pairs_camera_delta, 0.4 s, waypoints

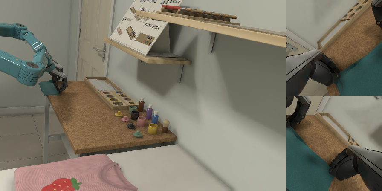R -505 -38 1576, -15 94 31, 87 -3 49, 0, tips 15 43 122, 21 55 125, 4 56 124. L -578 -106 1741, -15 94 31, -87 3 -49, 0, tips 16 -41 123, 21 -54 125, 4 -52 124. Base. Camera 563, 15 -94 -32

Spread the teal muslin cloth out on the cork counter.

R: position x=+0 y=+1 z=+0 rotation rx=+0.0 ry=+0.1 rz=-0.3 thumb thumb_x=+2 thumb_y=+9 thumb_z=-3 index index_x=-1 index_y=-9 index_z=-3 middle middle_x=+0 middle_y=-2 middle_z=-2 | L: position x=+0 y=+2 z=+1 rotation rx=+0.1 ry=+0.6 rz=+0.0 thumb thumb_x=+1 thumb_y=-10 thumb_z=-4 index index_x=-1 index_y=+8 index_z=-3 middle middle_x=+0 middle_y=+2 middle_z=-1 | base forward=+1 left=+0 turn_left=+0.0
